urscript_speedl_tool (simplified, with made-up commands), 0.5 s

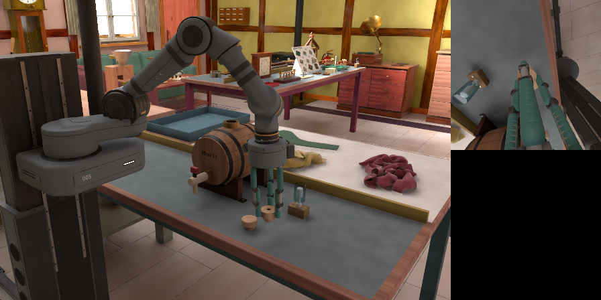R 119 502 959, 6 100 -1, -25 1 -97, 44. Base. Camera 1382, 0 32 95, 100 0 0

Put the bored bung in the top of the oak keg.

speedl(in_tool([-0.058, -0.142, -0.178, 0.13, 0.46, 0.00]), a=5)
rq_move(187)
set_base([0.000, 0.000, 0.000])
